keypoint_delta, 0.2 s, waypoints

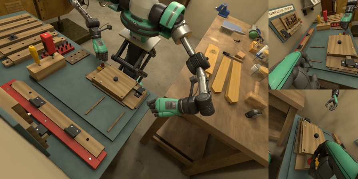R -73 627 717, 6 99 -8, 54 -10 -84, 0, tips 17 35 106, 19 56 108, 7 43 70, -10 41 62, -21 40 56. L 216 526 341, -4 93 36, 100 3 3, 12, tips 18 -28 107, 18 -66 108, 7 -44 74, -10 -40 66, -21 -39 59. Base. Camera 1515, 16 77 62, 98 -21 0

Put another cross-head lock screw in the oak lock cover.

R535503491503500496500501504t500501499i500498499m500500501r500500500l500500500 L500500500505500500496500500t500500501i500501501m500500500r500500500l500500499 B500500500
